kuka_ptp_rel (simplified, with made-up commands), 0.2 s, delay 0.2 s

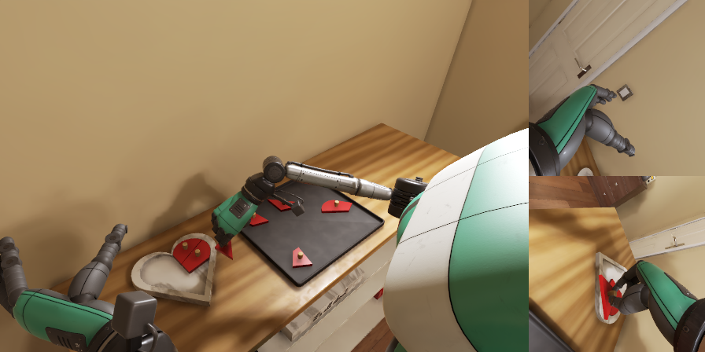R joints 14 60 -4 108 83 -65 -68, 497 -311 99, 38 -10 -92, 25 97 0, 1, tips 15 35 124, 16 59 126, 6 44 65, -10 41 58, -22 41 52. L joints 44 28 -30 137 1 -67 128, 518 43 439, 61 -79 3, -79 -61 -4, 96, tips 15 12 123, 21 -106 124, 4 -106 125, -13 -107 122, -28 -104 102. Torso joints 239. Base. Camera 211 228 748, 27 -76 -60, -94 -35 3

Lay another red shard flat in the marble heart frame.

R: PTP_REL {A1 0.84, A2 -2.72, A3 -2.62, A4 -1.40, A5 -4.51, A6 1.75, A7 2.69}
R: GRIP(0.0)
L: PTP_REL {A1 0.08, A2 -0.09, A3 -0.12, A4 0.10, A5 -0.12, A6 -0.18, A7 -0.01}
